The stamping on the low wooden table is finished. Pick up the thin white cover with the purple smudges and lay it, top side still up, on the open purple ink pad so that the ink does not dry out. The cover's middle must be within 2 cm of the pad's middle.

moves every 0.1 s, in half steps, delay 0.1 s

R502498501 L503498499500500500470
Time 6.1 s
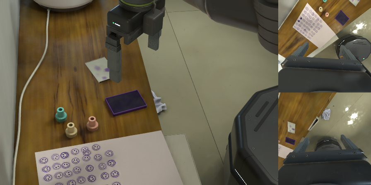C542 R526636555500600500559500581110e593604538 L505636421500600500558500581110e550568365

L499508513500502500500
L494524532500506500500
L489542554500510500500
L485554572499512502500
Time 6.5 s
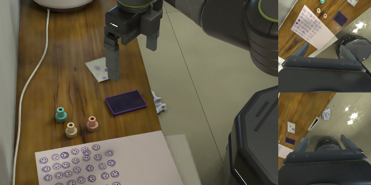C542 R526636555500600500559500581110e593604538 L503642428501600500562499578093e550586372

L485560581499512502500
L484562583499512502500
R504498500 L484562583499514502500
L483562580500514500500
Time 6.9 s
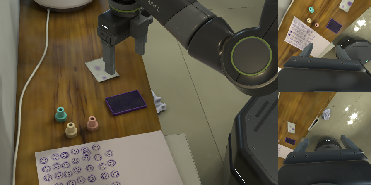C542 R526636555500600500559500581110e593604538 L499656446500600500569500572080e552614397

L483562580500514500500
L484564578499516502500
L483564576499516502500
L484566574501514503500
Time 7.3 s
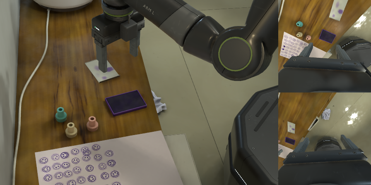C542 R526636555500600500559500581110e593604538 L496669462501600500577499564080e553623415

L485570572501514503500
L484574570499514502500
L484568559499512502500
L489560543501512503500
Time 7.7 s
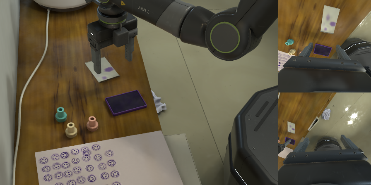C542 R526636555500600500559500581110e593604538 L492685478501600500583499556080e553627435

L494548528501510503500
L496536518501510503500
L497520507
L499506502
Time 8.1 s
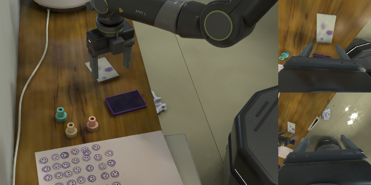C542 R526636555500600500559500581110e593604538 L491695484500600500587500549080e551626445

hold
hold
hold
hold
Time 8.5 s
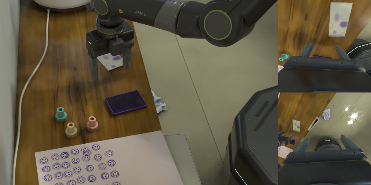C542 R526636555500600500559500581110e593604538 L491695484500600500587500549080e551626445

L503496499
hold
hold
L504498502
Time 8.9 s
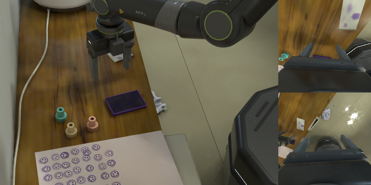C542 R526636555500600500559500581110e593604538 L491695484500600500587500549080e551626445

L510496516
L517496534500498500500
L522496552500496500500
L527498561500494500500
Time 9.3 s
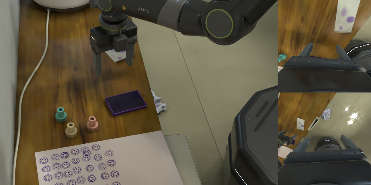C542 R526636555500600500559500581110e593604538 L494695491500600500586500550080e553626450

L527498556
L522498548500496500500
L517498536500496500500
L513498526499496502500
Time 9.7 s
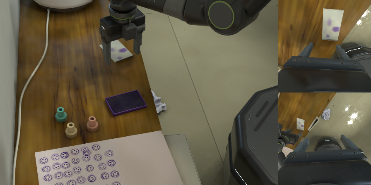C542 R526636555500600500559500581110e593604538 L498695501500600500585500553080e555626456

L507498514
L503498503500500500500
hold
hold
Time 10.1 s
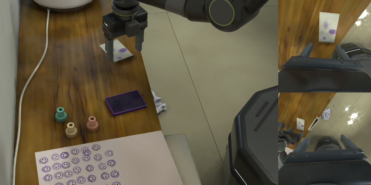C542 R526636555500600500559500581110e593604538 L499695503500600500584500554080e556626459

L505502509
L509508519
L507518514
L503526503
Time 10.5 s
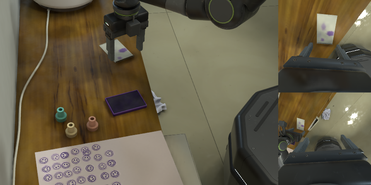C542 R526636555500600500559500581110e593604538 L500697506500600500584500554080e556625461

L502520501
L502510501
L503504499
hold
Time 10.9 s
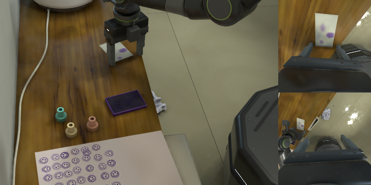C542 R526636555500600500559500581110e593604538 L500701506500600500584500554080e555625462

hold
L500498500500500500471
hold
hold
L503498499
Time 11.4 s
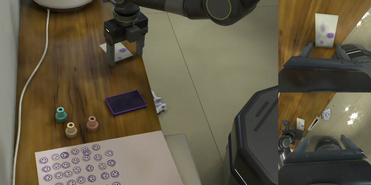C542 R526636555500600500559500581110e593604538 L500701506500600500584500554078e555624462

hold
hold
hold
hold
L503488497500498500500
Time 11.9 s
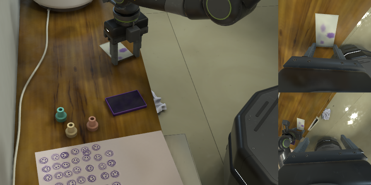C542 R526636555500600500559500581110e593604538 L500701506500600500584500554060e555624462

L505478494500492500500
L507470485500480500500
L509466476500468500500
L513468462500462500500
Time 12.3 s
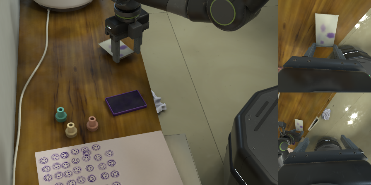C542 R526636555500600500559500581110e593604538 L501696502500600500575500566060e558627458

L515472452500458500500
L518480447500452500500
L519486445500450500500
L519490445500448500500
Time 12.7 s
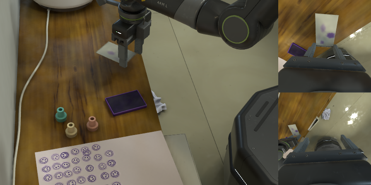C542 R526636555500600500559500581110e593604538 L504692493500600500552500586060e562630450

L518494442500448500500
L518498442500448500500
L518500442500448500500
L519506445500450500500
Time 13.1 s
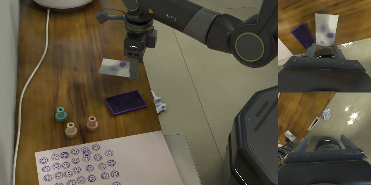C542 R526636555500600500559500581110e593604538 L508691478500600500509500600060e568633435

L518512447500452500500
L514518454500454500500
L511522461500458500500
L509524476500466500500
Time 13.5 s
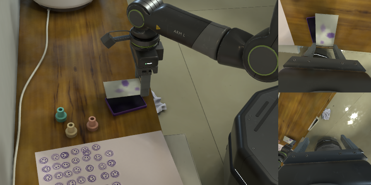C542 R526636555500600500559500581110e593604538 L511694469500600500477500597060e571633428

L507522485500472500500
L505514494500484500500
L501508498499496502500
hold
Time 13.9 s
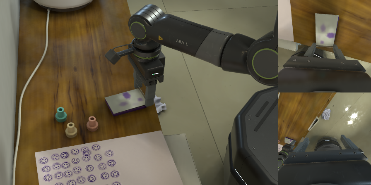C542 R526636555500600500559500581110e593604538 L512699466500600500461500592060e572633425

hold
hold
L502498501500500500512
hold
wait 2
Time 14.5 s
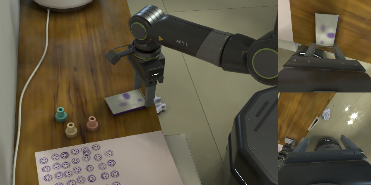C542 R526636555500600500559500581110e593604538 L512699466500600500461500592065e573633426

hold
hold
L503490499
L503476499
L503458499
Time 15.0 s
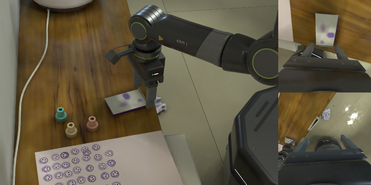C542 R526636555500600500559500581110e593604538 L512698466500600500461500592072e573633425

L503442499
L503436499500500500538
L502434501
L500444500
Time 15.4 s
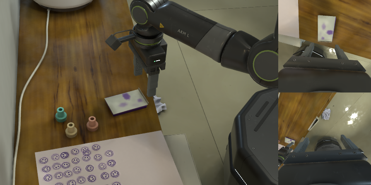C542 R526636555500600500559500581110e593604538 L512685466500600500461500592072e571632422

L502458501
L502474501
hold
hold
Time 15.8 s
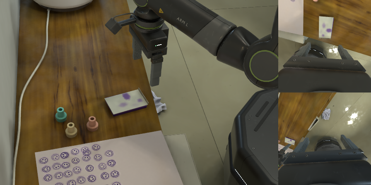C542 R526636555500600500559500581110e593604538 L512678466500600500461500592102e570632421

hold
hold
hold
hold
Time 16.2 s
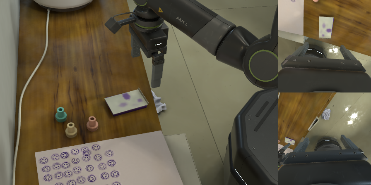C542 R526636555500600500559500581110e593604538 L512677466500600500461500592110e570631421

hold
hold
hold
hold
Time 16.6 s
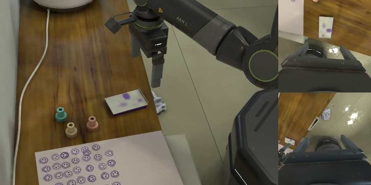C542 R526636555500600500559500581110e593604538 L512678466500600500461500592110e570631421

done
